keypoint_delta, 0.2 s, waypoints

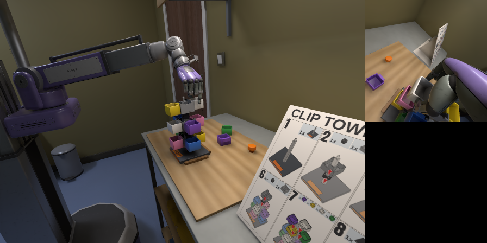R 36 163 687, 0 100 -1, 45 -1 -89, 24, tips 15 15 122, 15 75 123, 7 32 69, -8 28 65, -17 31 57. Base. Camera 395, -3 34 94, 100 10 0

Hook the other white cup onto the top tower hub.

R500503500506500487493500514t501513498i501487499m500500500r500500498l501500501
